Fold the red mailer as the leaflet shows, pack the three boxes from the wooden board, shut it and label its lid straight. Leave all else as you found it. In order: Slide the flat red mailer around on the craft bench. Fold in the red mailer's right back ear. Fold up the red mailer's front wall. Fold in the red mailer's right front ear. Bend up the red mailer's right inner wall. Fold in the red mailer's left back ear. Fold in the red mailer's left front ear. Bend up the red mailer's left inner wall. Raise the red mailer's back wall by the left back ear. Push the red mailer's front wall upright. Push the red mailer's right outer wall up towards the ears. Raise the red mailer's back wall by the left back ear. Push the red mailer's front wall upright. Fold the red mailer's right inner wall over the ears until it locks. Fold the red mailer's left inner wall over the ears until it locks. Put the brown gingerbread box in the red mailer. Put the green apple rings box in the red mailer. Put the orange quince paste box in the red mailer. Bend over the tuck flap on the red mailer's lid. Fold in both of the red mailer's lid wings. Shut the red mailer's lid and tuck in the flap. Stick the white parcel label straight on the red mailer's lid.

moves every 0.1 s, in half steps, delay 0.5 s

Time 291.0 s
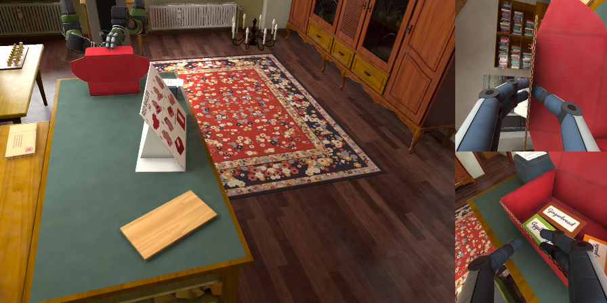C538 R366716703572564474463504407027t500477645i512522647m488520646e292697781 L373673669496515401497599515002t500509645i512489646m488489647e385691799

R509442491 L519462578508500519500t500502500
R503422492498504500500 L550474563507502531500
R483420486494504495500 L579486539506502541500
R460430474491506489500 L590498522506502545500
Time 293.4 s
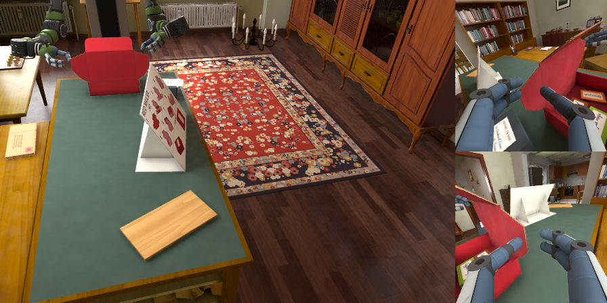C538 R322686653584514447447500415027t500477645i512522647m488521647e278686755 L415680681455522413416524550028t500523645i512478647m488477646e415684795

L510508497501500506500
hold
hold
L502502502
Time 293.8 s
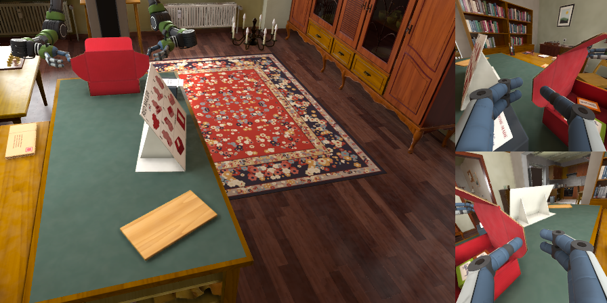C538 R322686653584514447446500416027t500477645i512522647m488521647e278686755 L422686678450515415414503551028t500523645i512478647m488477646e421679790

hold
hold
hold
hold
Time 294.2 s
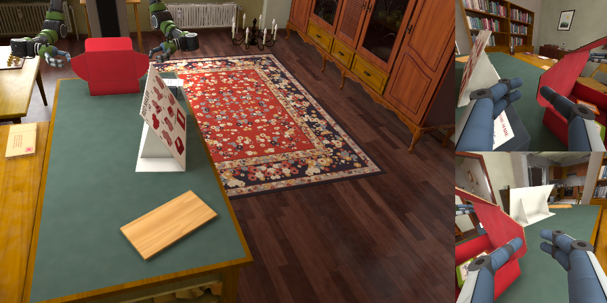C538 R322686653584514447446500416027t500477645i512522647m488521647e278686755 L423686677450514415414500551028t500523645i512478647m488477646e422678789

hold
R530500505 L479502490
R556500505 L456502480
R576500509 L436502476500498500500
R573500513500504500500 L434502478500494500500
R563500516500516500500 L443502487500484500500
R547500516500530500500 L456502494500470500500
R533500517500540500500 L470502503498460500500
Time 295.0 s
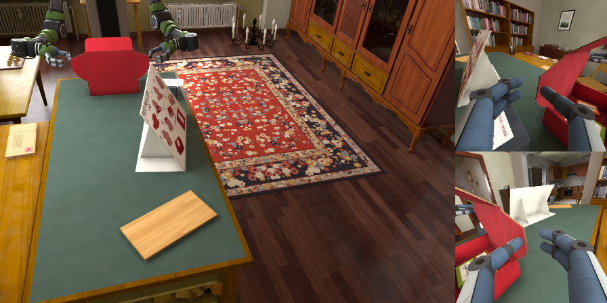C538 R325686653584514447446500416027t500477645i512522647m488521647e279686755 L421686676450514415414500551028t500523645i512478647m488477646e421678789

R520500520500546500500 L479500508498452500500
R512500521500550500500 L487500515498450502500
R508502525500552500500 L488502519498448502500
R506502527498554500500 L488502521500448502500m500501500
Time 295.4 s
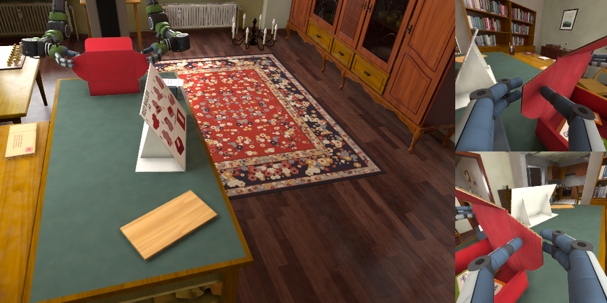C538 R335686654580514442441500419027t500477645i512522647m488521647e283689760 L411687673456515412411500545028t500523645i512478647m488477646e414683792

R505502529500554500500 L486502523500448500500
R507502529500552502500 L486502523500448500500
R507502529502552500500 L486504523500446500500m500502500
R509504531502552502500 L484504525500448500500m500503499
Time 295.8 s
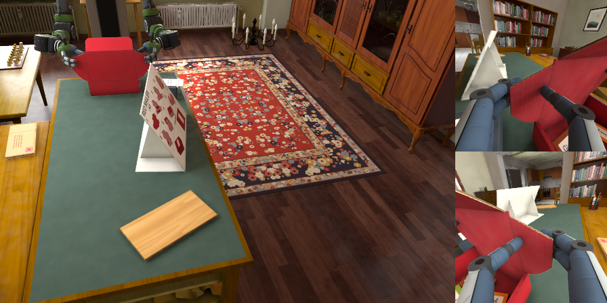C538 R337686656565515426425500434028t500477645i512522647m488522647e285694770 L409686673477515404403500524029t500523645i512478647m488477647e407689800

R511504533502550500500i500499500m500498499 L482506526502450500500
R512504539504542500500m500497499 L477506530504460500500i500500499m500504499
R514504545506530501500 L471506533506470503500
R518506550508514503500 L466508537508486503500t500499501
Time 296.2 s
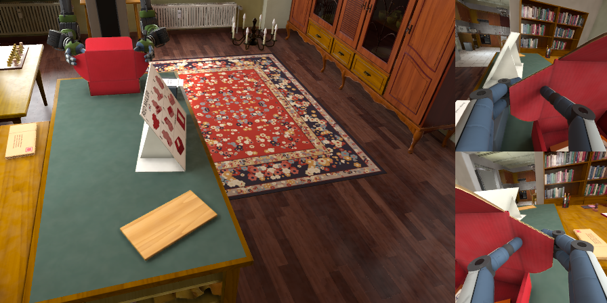C538 R337687660538515409408500461029t500477645i512523647m488523647e286699788 L407687677508515401400500492029t500523645i512478647m488476647e396696815

R521508552510502503500m500496499 L462510539510498505500
R525510553514492503500 L461512537514508505500m500504499
R526510549514488503500 L461512533514514505500t500500499m500505499
R521508536512488501500m500495499 L472512524512512503500t500500499
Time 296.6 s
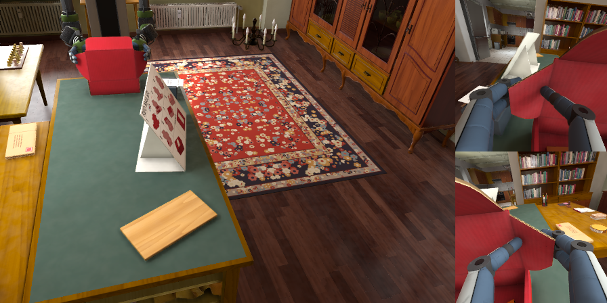C538 R337687665516517403401500484029t500477645i512523647m488524647e286700796 L404687681530517406405500469029t500523645i512478646m488477647e391699823

R514506521
Rm500494499 Li500500501m500506499
Rm500494499 Lm500506499
Rm500494499 Lm500506499
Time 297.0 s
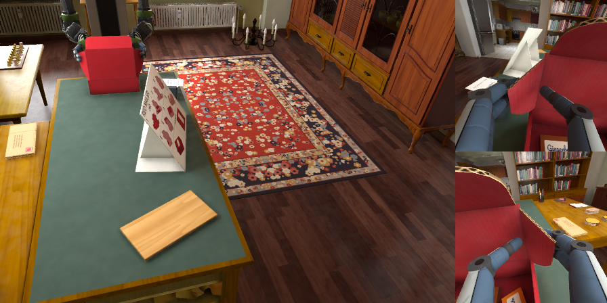C538 R340688673516523404401500483029t500477645i512522647m488524647e285700801 L398688687530523407405500470029t500523646i512478646m488476647e389699828

L502504500m500506499
hold
Rm500495499
hold
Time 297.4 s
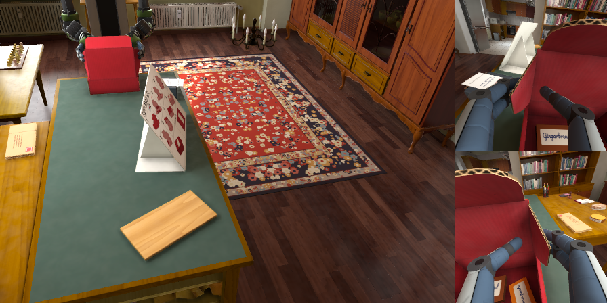C538 R341689675519526405402500480028t500477645i512522647m488523647e284700801 L396689688527526407404500473028t500523645i512478647m488477647e389700828

Rt500502500i500497500m500496499 Lt500498501i500503500m500504499
R505500507500498500500t500505500i500495500m500499500 L500502504500504500500t500496500i500506499m500502499
R507498511500494500500i500495500 L495502506502506500500t500495500i500506500m500501500
R507498515502492502500t500505500i500499500m500499500 L491500509502508500500t500494500i500506500
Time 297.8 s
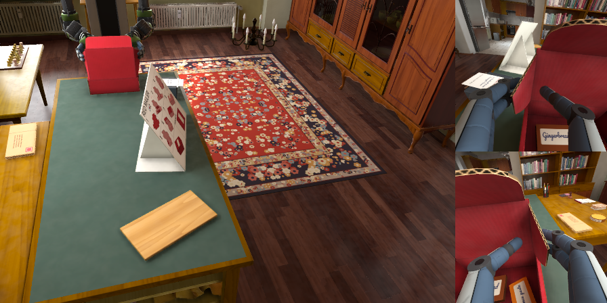C538 R342689675519526405402500480028t500477645i512522647m488522647e284700801 L396689688526526407404500473028t500523645i512478647m488478647e389700828

R507496517502490502500t500505500m500499500 L489500511502508502500t500495500i500501500m500501500
R509496517502490502500t500505500 L489498513502508502500t500495500i500500499
R509496517502490500500t500505500 L489498513502508500500t500495500
R507498515t500505500i500498499 L491500511t500495500
R505498511t500505500 Lt500495500
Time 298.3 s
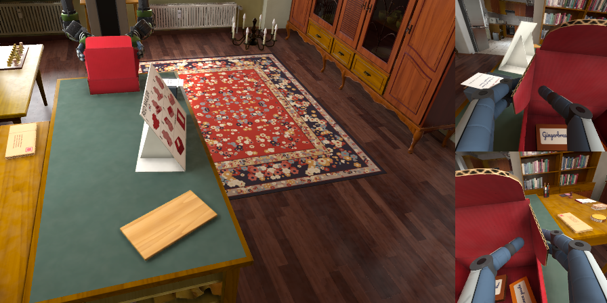C538 R342689676521526406402500478023t500481645i512520647m488522647e284700802 L395689689525526407403500474023t500519645i512481647m488477647e389700829

Rt500505500 Lt500495500
Rt500505500 Lt500495500
Rt500501499i500496499m500497499 Lt500498499i500504499m500504499
Rt500503498i500494498m500494498 Lt500496497i500507498m500507498
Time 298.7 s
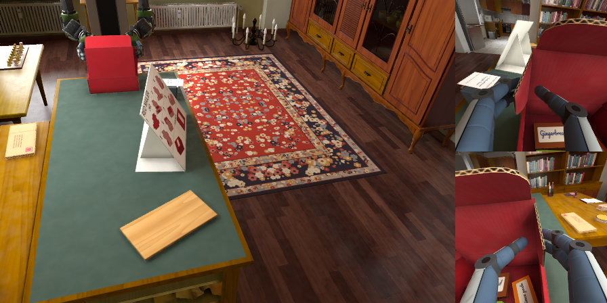C538 R342689678525527407403500474019t500486645i512522648m488523647e284700802 L393689690522527406403500477019t500513646i512479647m488477647e389700829

Rt500506496i500491497m500491497 Lt500493496i500510497m500510497
Rt500508496i500490497m500491497 Lt500493496i500510497
Rt500506497m500493498 Li500509497m500508498
Ri500492498m500495499 Lt500497499
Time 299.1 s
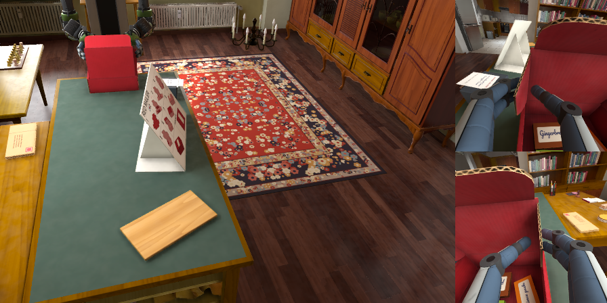C538 R343688679527528408404500472013t500493646i512523647m488523647e284700802 L392688691521527406402500479012t500507646i512478647m488476647e389700830

R501506510498496500500 L499510510498504500500
R498516520494492499500t500503499 L498518520494510499500
R495524528490488497500m500496499 L495528528490514499500t500497499m500505499
R495530532488486497500 L495532532488516499500i500507498
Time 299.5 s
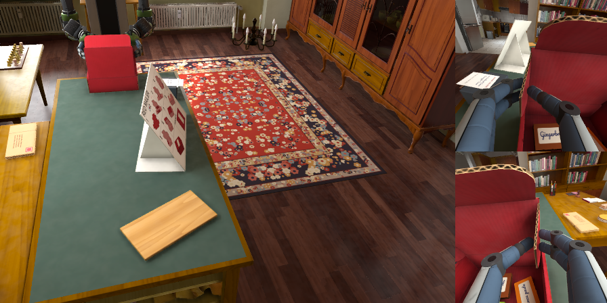C538 R343688679527528408404500472002t500499642i512518646m488517645e284700802 L392688691521527406402500479000t500501642i512484646m488483645e389700830

R495534532488484497500m500495499 L495538530488518499500t500496498
R495538530488484495500i500493498 L497540528488518499500
R495540528486484495500t500504498 L500544526486516499500
R496542526484486495500t500505498 L500544526484514499500
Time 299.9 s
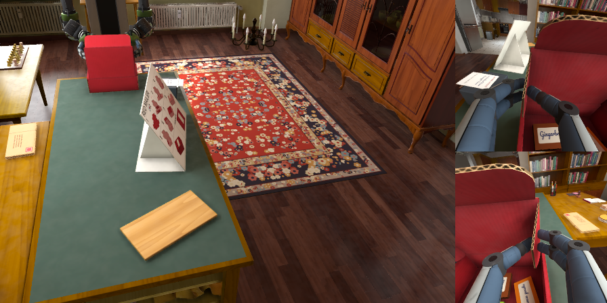C538 R342689679528527408404500471001t500499642i512517646m488516645e283700804 L392689692519526406402500480000t500501642i512485646m488484645e389700831

R494542524484488495500 L500546526484512499500
R494542522485488493500 L500546524484512499500
R494544520485490493500 L502548522484512499500m500506498
R494544518485490493500i500494499 L502548518484510501500i500506499
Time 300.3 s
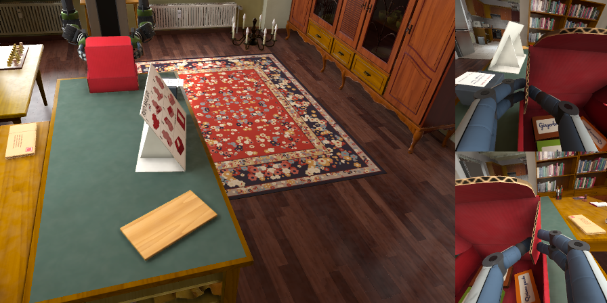C538 R341693684536520409407500464001t500498642i512517646m488515645e281700809 L391693696511520403401500489000t500501642i512485646m488484646e388700836

R497536512 L503538514488508501500m500505498
L503526508
Rt500506497m500494498
hold
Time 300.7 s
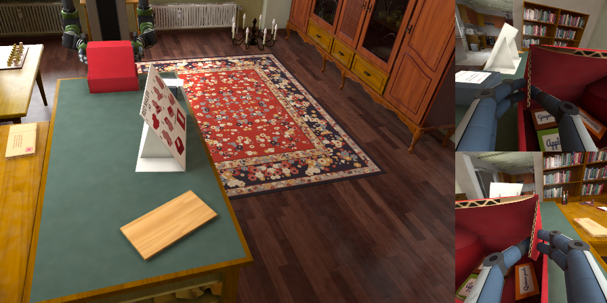C538 R340699688542511410410500457001t500498643i512517645m488515646e280700814 L391699700505511401400500495000t500501642i512485645m488484646e387700841

hold
L502506502
Rt500505497i500496499m500495498
Rt500502499i500498500m500498499 Lt500493497i500505499
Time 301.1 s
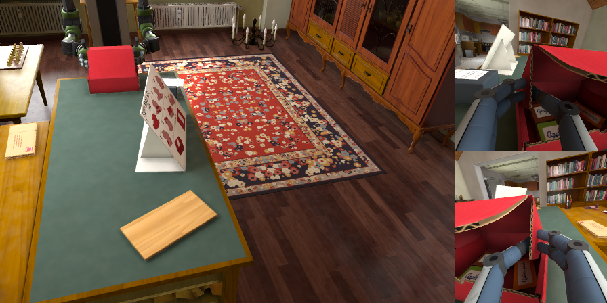C538 R339704690546504411411500454000t500498643i512516645m488516646e280700816 L391704702501504400400500499000t500502643i512485646m488484646e387700842

Rt500499500i500501500m500501500
Rt500498500i500502500m500502500
Rt500497500i500503500m500503500
Rt500496500i500504500m500504500
Rt500482501i500511500m500511500
Rt500473502i500522500m500521500
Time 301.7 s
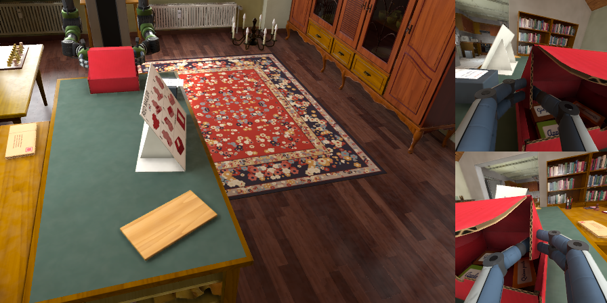C538 R339705690546504411411500454001t500498643i512516646m488516646e280700816 L391704702500503400400500500000t500502643i512485646m488484646e387700842

R502500502t500468502i500526501m500525500
Rt500469501i500528500m500527500
Rt500470500i500527500m500527500
Rt500478500i500517500m500517500
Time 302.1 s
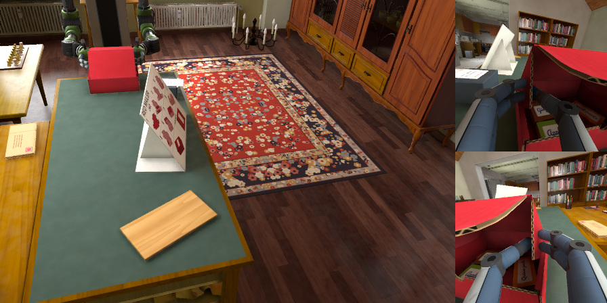C538 R339705690547504412411500453009t500494643i512520646m488520646e280700816 L391704702500503400400500500000t500502643i512485646m488484646e387700842

Ri500507500m500507500
Rt500495500i500498500m500499500
hold
hold
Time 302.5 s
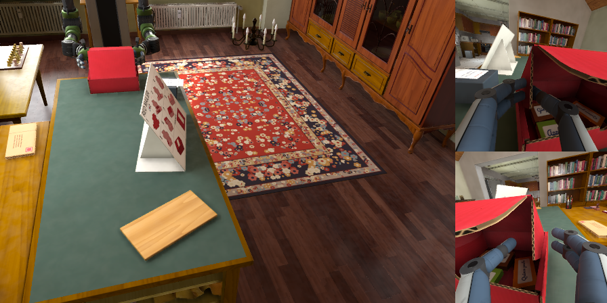C538 R339705690547504412412500453073t500458646i512549647m488548647e280700816 L391704702500503400400500500000t500502643i512485646m488484646e387700842

hold
Lt500492495
R502502502500498500500
R498500504504492502500
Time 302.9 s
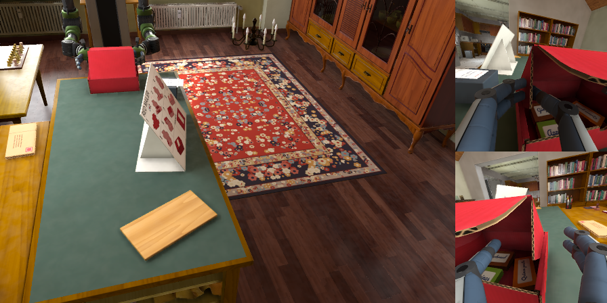C538 R339705690547504412411500453100t500441646i512558647m488558647e280700816 L391704702500503400400500500000t500502643i512485646m488484646e387700842

R493498509510482505500
R484496521515472509500
R477496532519466514500
R464496539523464516500
R456498538526464518500
R442494525530466521500
R427490505534472521500
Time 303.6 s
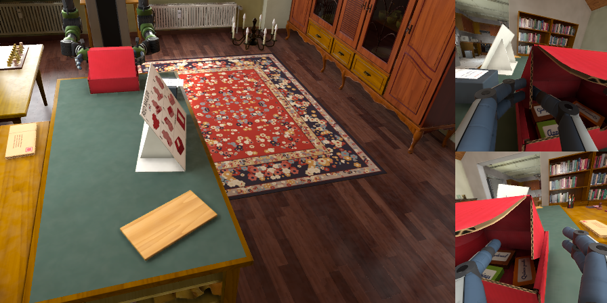C538 R338704690551507414414500449100t500441646i512558647m488558647e281700815 L391704702500503400400500500000t500502643i512485646m488484646e387700842

R425474487536476519500
R430456474539480518500
R461430466539482514500
R493408461537486509500
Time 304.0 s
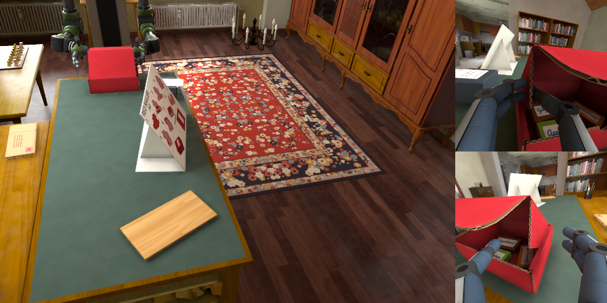C538 R334704695564519425424501435100t500441646i512558647m488558647e282700813 L391704702500503400400500500000t500502643i512485646m488484646e387700842

R536402455536488505500
R571410448538490503500
R598440443538492503500
R616472440538492503500
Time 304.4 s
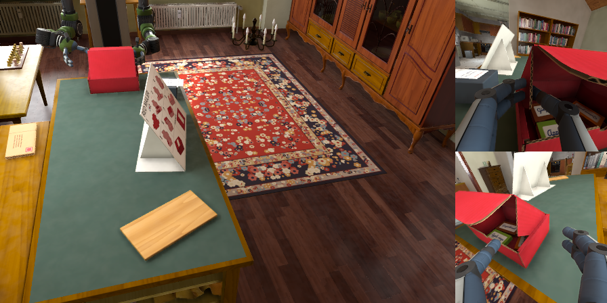C538 R323701695571538440434507426100t500441646i512558647m488558647e282700800 L391704702500503400400500500000t500502643i512485646m488484646e387700842

R624504441534492505500
R628528443530494505500
R626546445528494505500 Li500504500
R625558449526496504500
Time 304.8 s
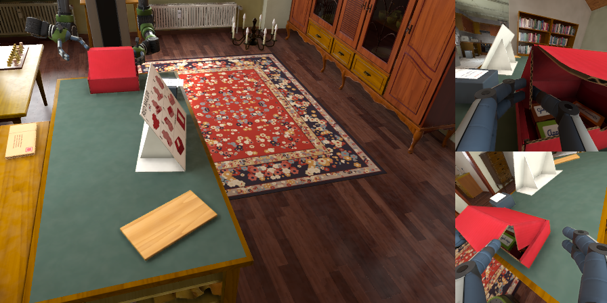C538 R326686687573553457439521424100t500441646i512558647m488558647e282695775 L391704702500503400400500500000t500502643i512485646m488484646e387700842

R623566453526496504500
R620570457524496506500
R614566464524496506500
R603560473522496504500
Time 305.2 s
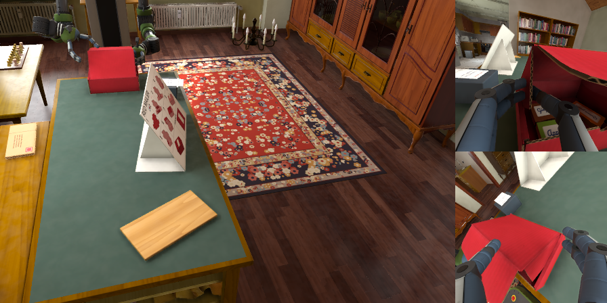C538 R345686678573562471442534426100t500441646i512558647m488558647e289689761 L391704702500503400400500500000t500502643i512485646m488484646e387700842

R577550491516498503500
R547542510
R524536526
R513530533
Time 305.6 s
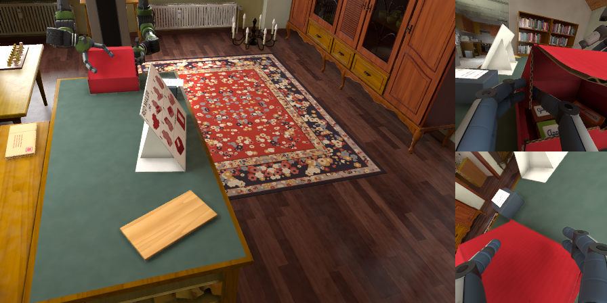C538 R362695671572566481443542430100t500441646i512558647m488558647e295684753 L391704702500503400400500500000t500501643i512485647m488484646e387700842

R508522527
R504514518
R503506508500498500500
hold
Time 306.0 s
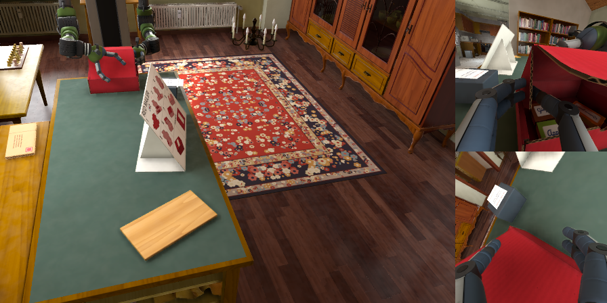C538 R376704669571569489443548433100t500441646i512558647m488558647e302678747 L391704702500503400400500500000t500501643i512485647m488484646e387700842

hold
R502502502500500500500
hold
hold
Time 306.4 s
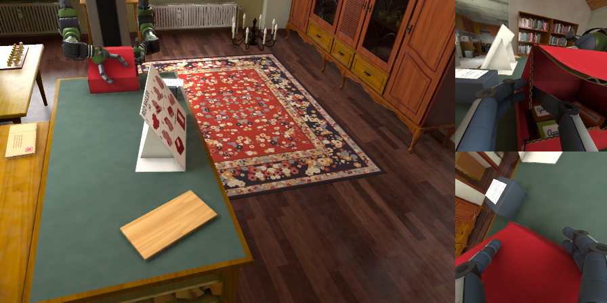C538 R377707672571569489443548433100t500441646i512558647m488558647e302680750 L391704702500503400400500500000t500501643i512485647m488484646e387700842

hold
R500504502m500499499
hold
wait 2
Lt500493497i500505499m500504499
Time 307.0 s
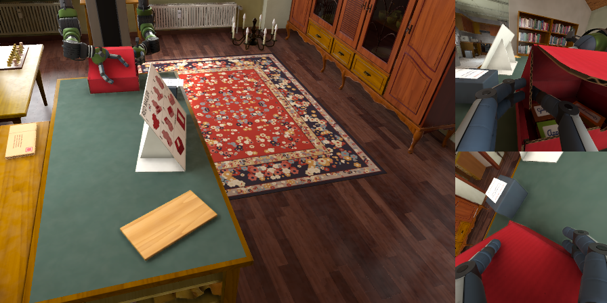C538 R377707673571570489443548433100t500441646i512558647m488558647e302680750 L391704702500503400400500500000t500501643i512485647m488484646e387700842

Lt500497499i500502500m500502500
Lt500501500i500499500m500499500
Rm500501501 Lt500502500i500498500m500498500
Lt500503500i500497500m500497500
Lt500504500i500496500m500496500
Lt500516501i500491500m500491500
Lt500516502i500494500m500494501
Rt500501500 Lt500514502i500498500m500497501
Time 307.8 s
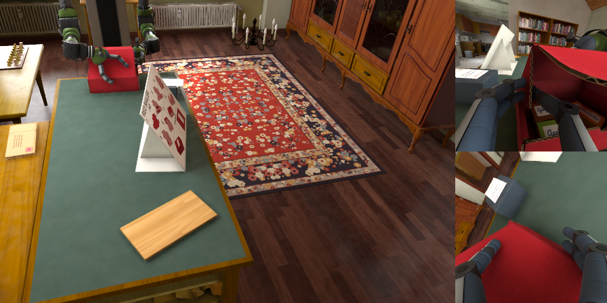C538 R377707673571569489443548433100t500441646i512558647m488557646e302680750 L391705702500503400400500500002t500503643i512484647m488483646e387700842

Lm500502500
Lm500503500
Lt500502500
Rt500502500 Lm500501500
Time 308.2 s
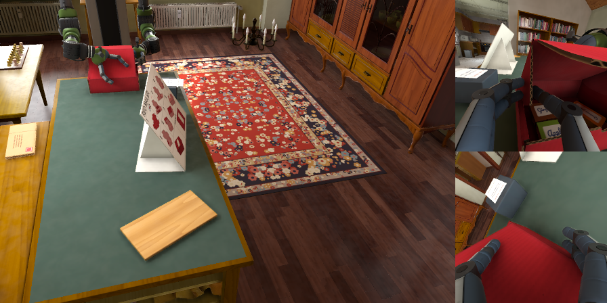C538 R377707672571569490443548433101t500440645i512558647m488558647e302680750 L391705702500504400400500500012t500508643i512480647m488479646e387700842

hold
hold
L505500507504508498500
L509498515512520499500
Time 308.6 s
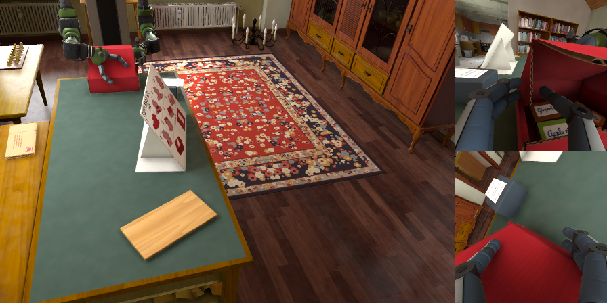C538 R377707673571569490443548433101t500440645i512558647m488558647e302680750 L391705702500504400400500500028t500523645i512477647m488478647e387700842

L511498531520530498500
L512500549526536496500
L505498579528530501500
L495492604526520504500
Rt500502501 L475478618521504508500
L457460615513492511500
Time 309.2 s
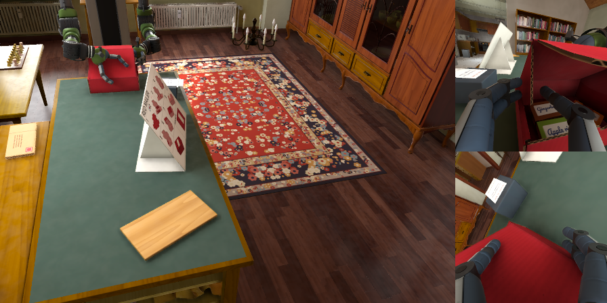C538 R377707673571569490443548433100t500441645i512558647m488558647e302680750 L391704703497505400400500504028t500523645i512478647m488478647e387700841

L444440587507486511500
L435426554503488508500
L422416517501492508500
Rt500501500 L409412488501494508500
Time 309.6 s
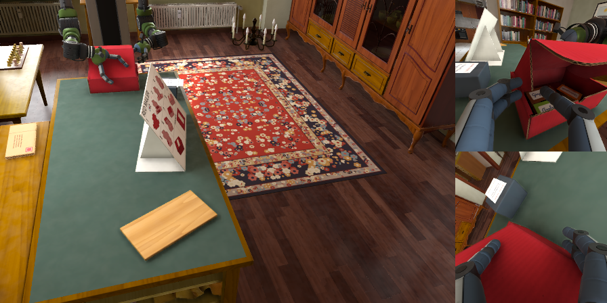C538 R377707672571569490443548433100t500441645i512558647m488558647e302680750 L391704715480521404402498520028t500523645i512478647m488478647e384700846

L401418465499494508500
L400426451499494506500
Rt500501500 L411438442499496506500
Rt500500501 L423450441499496506500
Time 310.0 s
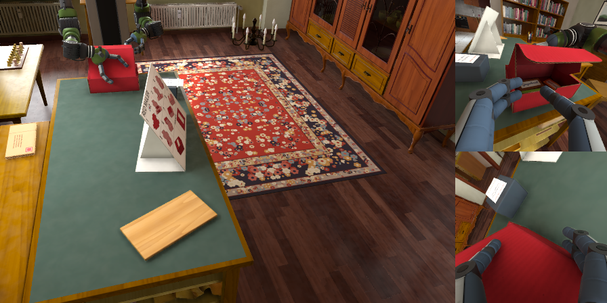C538 R377707673571569490443548433100t500441646i512558647m488558647e302680750 L383696728484524404401492515028t500523645i512478647m488478647e379698858

Rt500499500 L448482451
L473516467
L493544483
Rt500501500 L503556492498500500500
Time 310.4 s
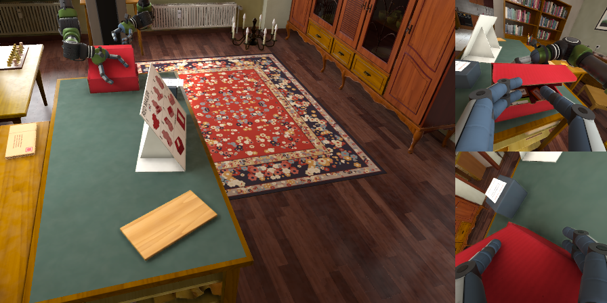C538 R377707672571569490443548433099t500442646i512558647m488558647e302680749 L366682722487525404401489510028t500523645i512478647m488478647e386699856

L507558493494500501500
L507556493492500501500
Rt500501500 L507552489490500501500
L510548483488500501500
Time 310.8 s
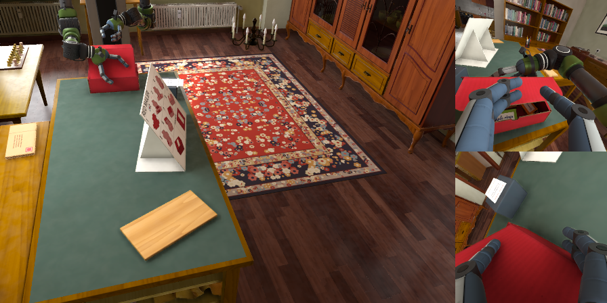C538 R377707672571569490443548433101t500440646i512558647m488558647e302680750 L358679715488524404401486509028t500523645i512478647m488478647e388700849

Rt500501500 L510544477488500501500
L513540471488500503500m500498501
L513536467486500503500
L513532465486500503500
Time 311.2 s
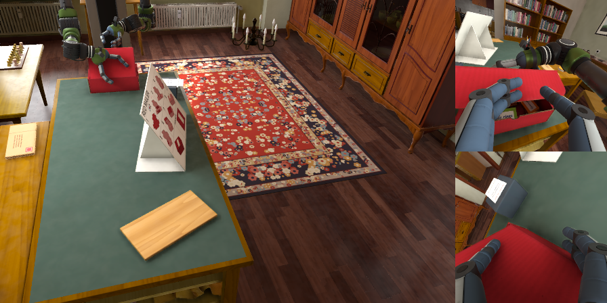C538 R377707673571569490443548433100t500441646i512558647m488558647e302680750 L358687713488521403401486509028t500523645i512478647m488479646e388699851

L511522471m500497501
Rm500499500 Lm500496501
L507508493498500500500
L504504498m500495502
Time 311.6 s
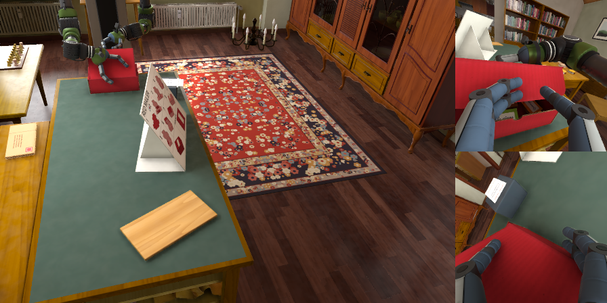C538 R377707673571569489443548433100t500441646i512558647m488559647e302680749 L359692710488516402401486510027t500523645i512478647m488480646e388700850

Rt500499500
Rm500498500 Lm500494502
hold
Lm500494502
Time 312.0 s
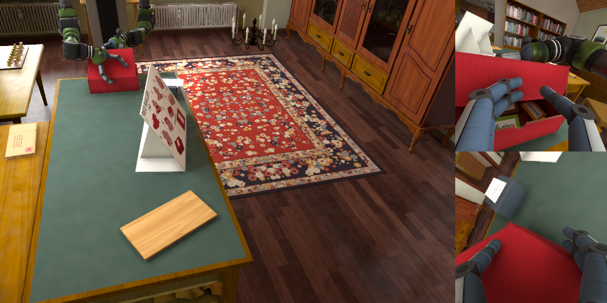C538 R377707672571569490443548433100t500442646i512558647m488559647e302680749 L360696705488509401402486511027t500523645i512478647m488480646e388700846

R501502506496496500500 L500508502498498500500
R501504508494492501500 L497514506498496500500m500493502
R501506510492488501500 L495522510496496500500
R501508512490488503500 L495526512496496500500
